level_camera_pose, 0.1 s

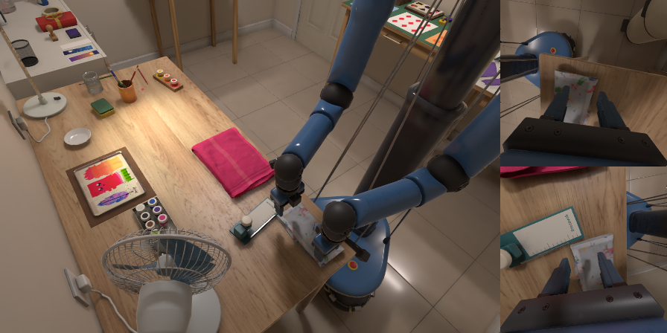R 162 823 530, 13 99 10, 80 -16 57, 52. L 268 822 381, 13 99 9, -81 16 -57, 52. Base. Camera 1656, 4 76 64, 100 -5 0
R540706383513599510580484557052 L567706345513599509419516443052 B500500500

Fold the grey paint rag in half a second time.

hold
